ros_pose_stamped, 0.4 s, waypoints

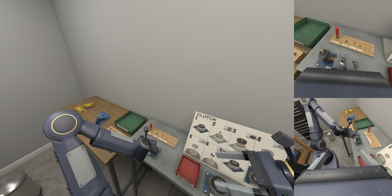R 310 -58 1226, -3 84 -54, 98 -8 -17, 110. L 455 269 996, 77 20 -60, 24 -97 -1, 14. Base. Camera 50 48 1555, 76 46 -46, 52 -86 0
right_pose: {position: {x: 0.3099, y: -0.0575, z: 1.2260}, orientation: {x: -0.672, y: -0.566, z: -0.296, w: 0.376}}
right_gripper: {position: 0.1100}
left_pose: {position: {x: 0.4554, y: 0.2689, z: 0.9963}, orientation: {x: -0.889, y: -0.108, z: -0.442, w: 0.059}}
left_gripper: {position: 0.0137}
base: {forward: 0.0000, left: 0.0000, turn_left: 0.000}

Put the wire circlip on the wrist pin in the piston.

right_pose: {position: {x: 0.3095, y: -0.0582, z: 1.2260}, orientation: {x: -0.671, y: -0.566, z: -0.296, w: 0.375}}
left_pose: {position: {x: 0.4947, y: 0.2608, z: 1.0067}, orientation: {x: -0.936, y: -0.075, z: -0.341, w: 0.047}}
left_gripper: {position: 0.0087}
base: {forward: -0.0004, left: 0.0002, turn_left: 0.001}
